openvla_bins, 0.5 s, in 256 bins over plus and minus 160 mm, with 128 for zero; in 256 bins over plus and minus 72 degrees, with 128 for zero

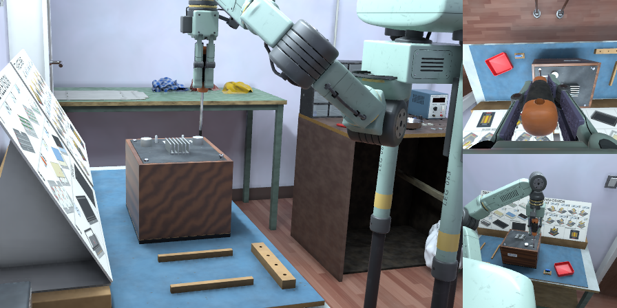R -67 -169 1246, -4 97 23, 26 23 -94, 29. Base. Camera 441, 4 -97 -24

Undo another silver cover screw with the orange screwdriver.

128 132 128 130 71 114 0 128 128 128
